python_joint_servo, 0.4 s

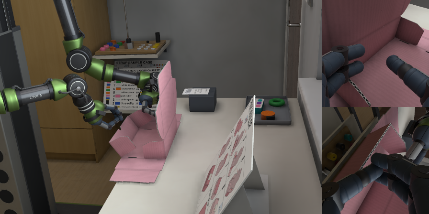R joints -39 -28 118 -1 -71 -24, 330 28 807, 47 71 -53, 14 53 84, 0, tips 0 0 141, 12 4 145, -12 3 145. L joints 17 0 72 73 -110 -12, 479 100 806, 53 -81 -23, -83 -55 3, 26, tips 0 22 146, 12 -21 147, -12 -21 147. Torso joints 627. Base. Camera 831 -1297 1390, -22 90 -36, 97 21 -8
right.servo_j([-0.687, -0.485, 2.062, -0.013, -1.235, -0.412])
right.gripper.move(0.000)
right.move_thumb(0.000, 0.000, 0.141)
right.move_index(0.012, 0.004, 0.145)
right.move_middle(-0.012, 0.003, 0.145)
left.servo_j([0.288, 0.002, 1.263, 1.280, -1.913, -0.214])
left.gripper.move(0.026)
left.move_thumb(0.000, 0.022, 0.146)
left.move_index(0.012, -0.021, 0.147)
left.move_middle(-0.012, -0.021, 0.147)
torso.move(0.627)
base.move(0.000, 0.000, 0.000)

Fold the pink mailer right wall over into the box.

right.servo_j([-0.846, -0.501, 1.862, -0.052, -0.916, -0.160])
right.gripper.move(0.001)
right.move_thumb(0.000, -0.004, 0.143)
right.move_index(0.012, 0.006, 0.146)
right.move_middle(-0.012, 0.006, 0.146)
left.servo_j([0.288, 0.007, 1.246, 1.282, -1.913, -0.212])
left.move_index(0.012, -0.020, 0.147)
left.move_middle(-0.012, -0.021, 0.146)
